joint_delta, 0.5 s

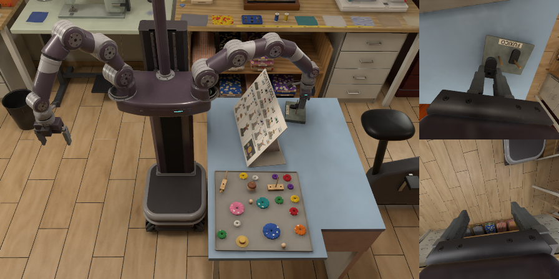R joints 43 17 18 108 0 38 -43, 322 -431 249, 0 0 -100, 0 100 0, 94. L joints 102 58 14 62 0 46 -23, -48 695 120, 0 1 -100, -98 18 0, 23. Torso joints 799. Base. Camera 1305 183 1374, -66 2 -75, 1 100 1

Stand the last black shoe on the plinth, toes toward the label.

L524505502497500495476490 B500500500
